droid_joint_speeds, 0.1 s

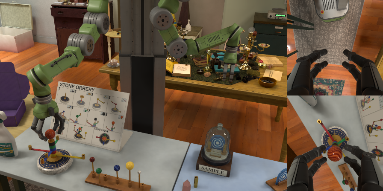R joints 15 17 40 34 36 -111 -121, 577 -330 161, 0 0 -100, -79 62 0, 47, tips 18 -32 147, 18 31 147, -18 31 146, -18 -32 146. L joints 102 -35 53 91 126 140 13, 23 479 195, 0 0 -100, -98 18 0, 40, tips 18 28 147, 18 -28 147, -18 -28 147, -18 28 146. Torso joints 805. Base. Camera 1533 123 847, -88 -6 -46, -7 100 0

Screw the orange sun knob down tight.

[-0.02, 0.07, -0.19, 0.18, 0.01, -0.14, -1.93, 0.63, 0.000, 0.000, 0.000, 0.000, 0.000, 0.000, 0.000, 0.000, 0.000, 0.000, 0.000, 0.000, 0.00, 0.00, 0.00, 0.00, 0.00, 0.00, 0.00, 0.68, 0.000, 0.000, 0.000, 0.000, 0.000, 0.000, 0.000, 0.000, 0.000, 0.000, 0.000, 0.000, 0.000, 0.000, 0.000, 0.00]
